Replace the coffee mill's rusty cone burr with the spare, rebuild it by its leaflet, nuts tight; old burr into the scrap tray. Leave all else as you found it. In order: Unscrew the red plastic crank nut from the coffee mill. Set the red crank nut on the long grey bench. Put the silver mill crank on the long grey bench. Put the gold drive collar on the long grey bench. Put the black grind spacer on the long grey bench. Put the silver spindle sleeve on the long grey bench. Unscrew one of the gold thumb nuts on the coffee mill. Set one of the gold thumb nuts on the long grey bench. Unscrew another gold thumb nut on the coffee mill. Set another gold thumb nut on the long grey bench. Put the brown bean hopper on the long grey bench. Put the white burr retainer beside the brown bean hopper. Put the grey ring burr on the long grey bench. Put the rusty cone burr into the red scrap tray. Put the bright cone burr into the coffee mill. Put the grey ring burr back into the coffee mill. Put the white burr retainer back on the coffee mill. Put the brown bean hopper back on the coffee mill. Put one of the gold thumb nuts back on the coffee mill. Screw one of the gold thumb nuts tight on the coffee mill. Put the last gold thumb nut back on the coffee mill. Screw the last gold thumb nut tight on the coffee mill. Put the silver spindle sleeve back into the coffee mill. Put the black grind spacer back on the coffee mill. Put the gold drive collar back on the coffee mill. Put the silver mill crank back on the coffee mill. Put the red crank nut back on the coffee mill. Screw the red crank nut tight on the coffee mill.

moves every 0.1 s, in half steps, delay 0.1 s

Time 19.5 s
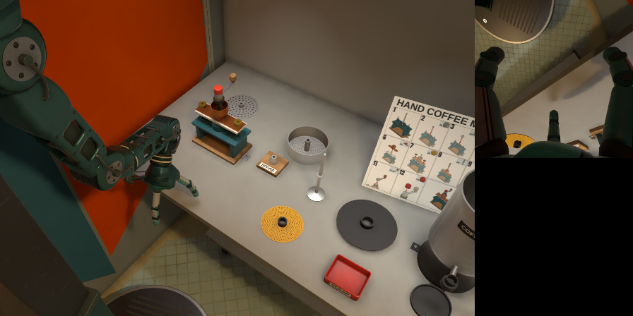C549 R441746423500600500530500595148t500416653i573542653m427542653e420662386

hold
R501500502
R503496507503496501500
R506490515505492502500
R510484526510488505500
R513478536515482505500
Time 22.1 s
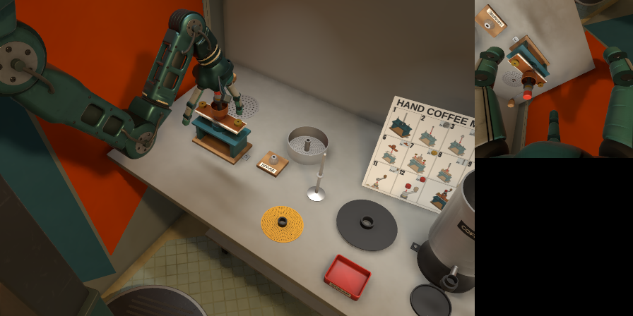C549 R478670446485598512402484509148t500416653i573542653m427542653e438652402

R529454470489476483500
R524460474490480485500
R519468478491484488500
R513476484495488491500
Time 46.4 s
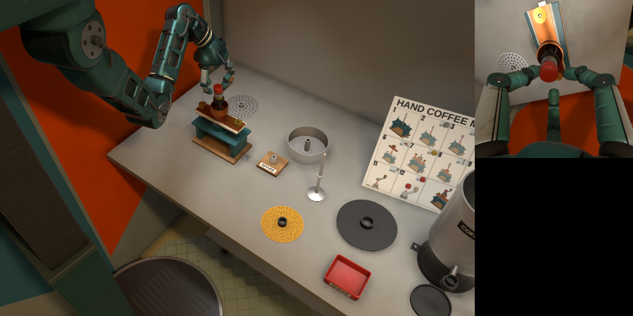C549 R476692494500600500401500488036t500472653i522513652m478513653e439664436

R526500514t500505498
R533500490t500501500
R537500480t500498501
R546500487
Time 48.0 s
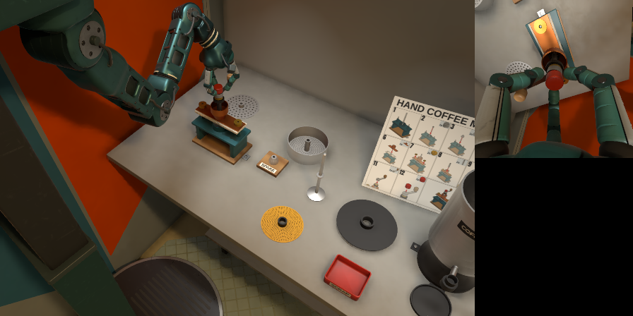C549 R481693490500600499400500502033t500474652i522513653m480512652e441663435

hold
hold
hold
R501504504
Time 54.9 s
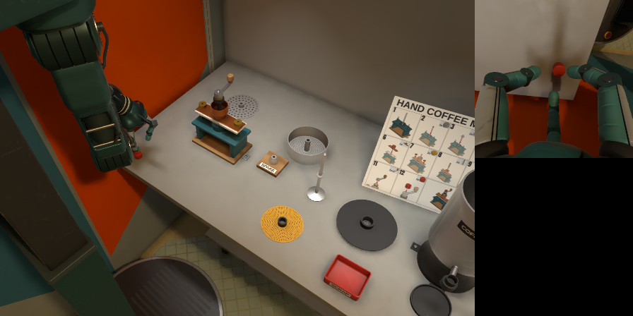C549 R415734478500600501412500453046t500469652i527516652m473516653e421674407

R573428513499516498500
R575428512500514500500
R574426511500514500500
R573426511499514498500
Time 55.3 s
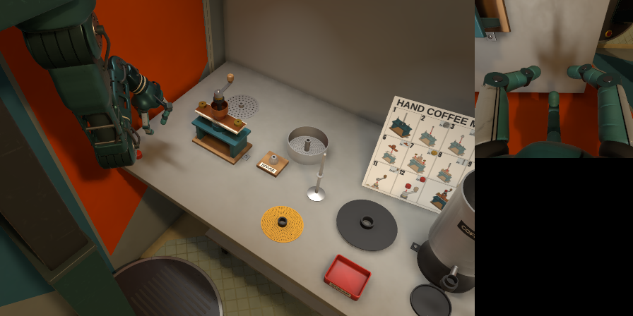C549 R431718481499600500407499463046t500469652i527516652m473516653e423673411

R573428511499514498500
R573428511499514498500
R575430512499514498500
R578432514499514498500
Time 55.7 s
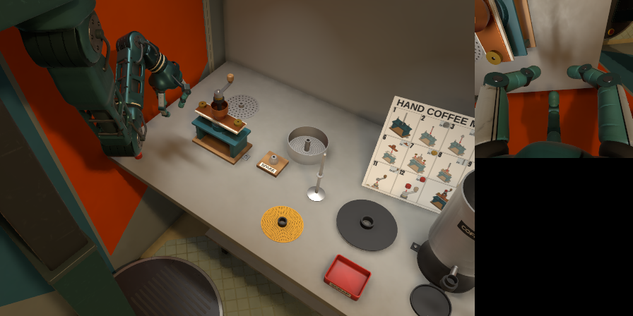C549 R447701484500600501404500473046t500469652i527516652m473516653e427671421

R582440514497516499500
R588450514500516500500
R596464515500514500500
R596480515499514498500
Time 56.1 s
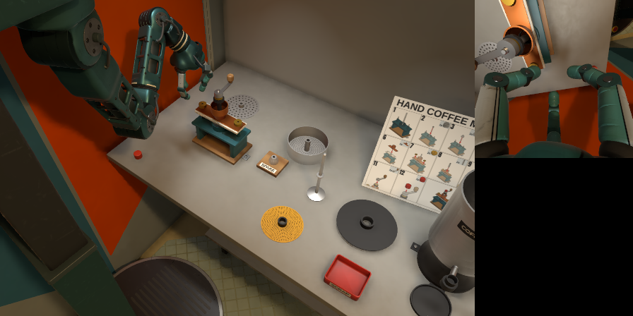C549 R466689487499600500401500485046t500469652i527516652m473516653e435666432

R577510512499512498500
R552540508
R525550504502504499500
R506546500
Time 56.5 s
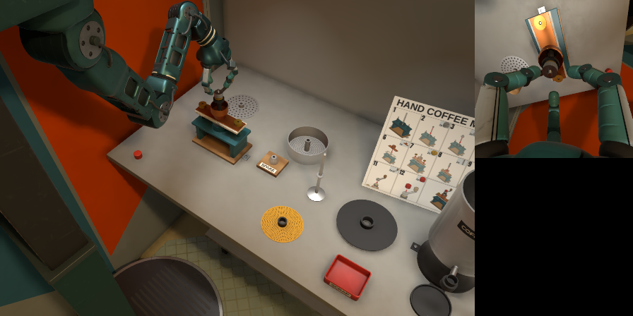C549 R481693490499600499400499492046t500469652i527516652m473516653e440664433

R500526500
R498508501
hold
hold
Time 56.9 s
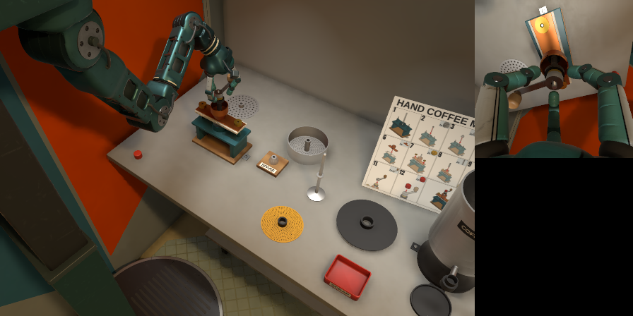C549 R481698490500600500400500492046t500469652i527516652m473516653e440665432

Rt500503500i498499500m503498500
Rt500505500i496498500m505497500
Rt500505500
Rt500505500i496498500m505497500
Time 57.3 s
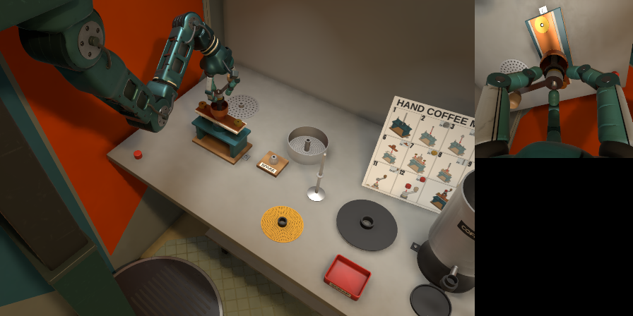C549 R481698490500600500400500492038t500473652i524514652m477513653e440665432

Rt500505500i496498500m505497500
Rt500505500i496498500m505497500
Rt500505500i496498500m505497500
Rt500505500i496498500m501499499
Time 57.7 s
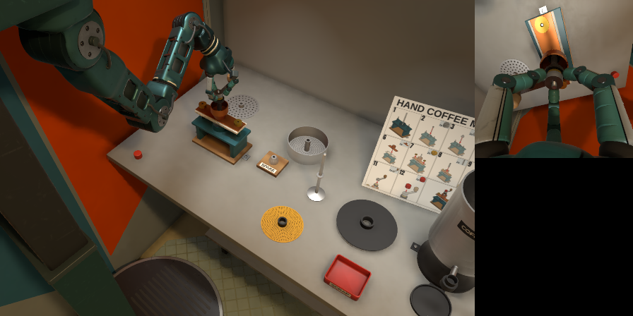C549 R481698490500600500400500492027t500479653i520512652m482511653e440665432

Rt500499500i496498500
Rt500499499i499499500m500500499
Rt500508496i492495496m511493495
Rt500515494i485491492m518489491
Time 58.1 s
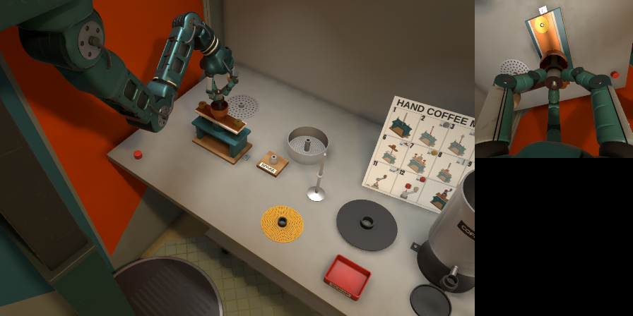C549 R481698490500600500400500492025t500480652i518510652m482510652e440665432

R500498500t500513495i486492493m517490492
R500486500t500514494i484491491m518490490
R500474500
R500468500
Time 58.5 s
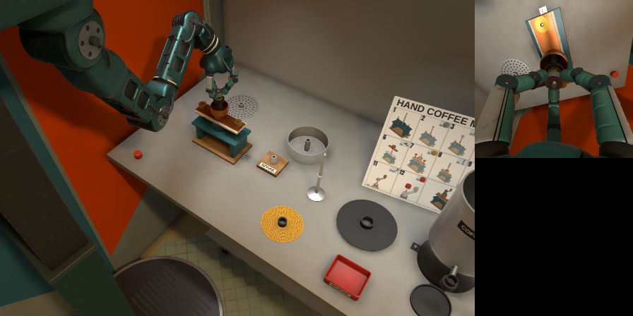C549 R481695490500600500400500492022t500481652i517510652m483510652e440665433

R499466498i485491492
R490462502
R476460505500498500500t500515493i484491491m519489489
R447476511t500517492i482489489m522488487
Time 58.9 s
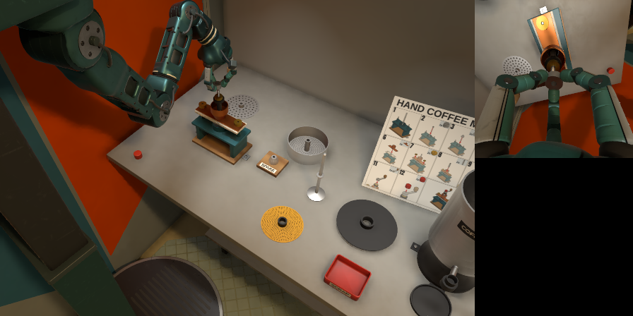C549 R478687490500600501400500492022t500481652i517510651m483510652e440663436

R420500519500496500500t500518491i479488488m524487486
R408526522t500519491i478488487m525486485
R411546518498496501500t500519490
R423564516498494501500
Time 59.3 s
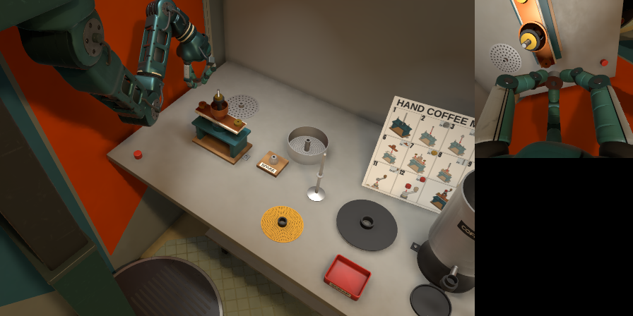C549 R460692494500600500401500489021t500481652i517510651m483510652e432665435

R435578516500494500500
R443586513
R449590511503496501500
R451592512
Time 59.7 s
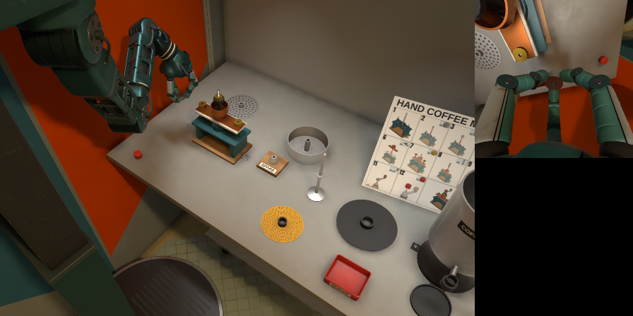C549 R447710497500600500401500486021t500481652i517510651m484510652e426667430

R451592512500496500500
R453592511500496500500
R459594509503496501500
R468596506
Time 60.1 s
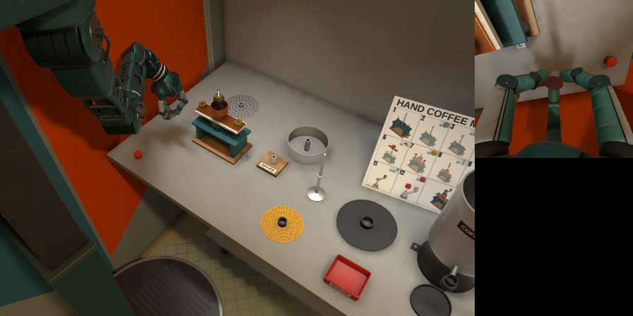C549 R437731499500600500401500483021t500481652i517510651m484510652e423667431

R478592504
R489578504500498500500
R496562501
R498546501
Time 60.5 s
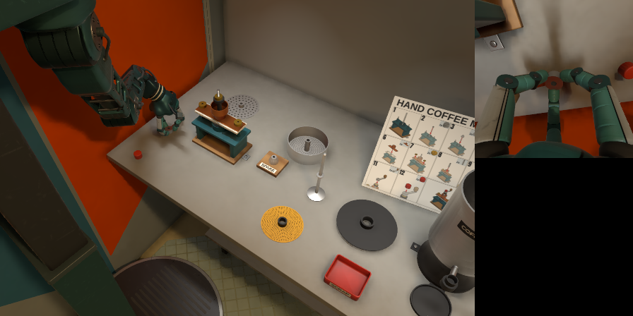C549 R433749500500600499402500482021t500481652i517510651m484510652e421664438

R500534500
R500516500m525487484
Rm525487484
R499500498m525487484
